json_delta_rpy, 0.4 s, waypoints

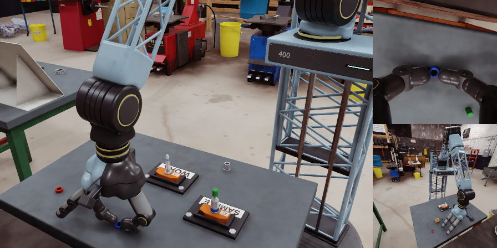R 785 -92 858, 2 -7 -100, 33 -94 7, 10, tips 0 -19 158, 30 121 161, 0 15 160, -30 117 163. Camera 1070 360 1353, -66 -60 -46, -66 75 -2

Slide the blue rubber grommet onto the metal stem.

{"arm": {"position": {"x": -17.7, "y": -2.9, "z": 44.9}, "grip": 0.00, "thumb": {"thumb_x": 0.0, "thumb_y": 3.0, "thumb_z": -1.9}, "index": {"index_x": 0.0, "index_y": -12.4, "index_z": 8.9}, "middle": {"middle_x": 0.0, "middle_y": -4.9, "middle_z": -2.9}, "ring": {"ring_x": 0.0, "ring_y": -4.9, "ring_z": 4.1}}}
